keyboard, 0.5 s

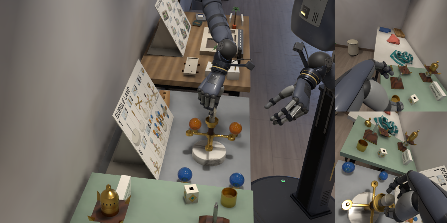R 179 857 1336, 0 100 0, -54 0 -84, 17, tips 9 23 125, 22 67 126, 6 44 69, -10 41 62, -22 40 55. L 326 714 1110, -77 63 -7, -6 4 100, 64, tips 15 -7 125, 24 -86 125, 6 -86 125, -10 -40 66, -21 -39 60. Camera 1864, 1 54 84, 100 -2 0

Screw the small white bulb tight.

R> x17 thumb 3 15 -1 index -1 -15 -2 L> x1
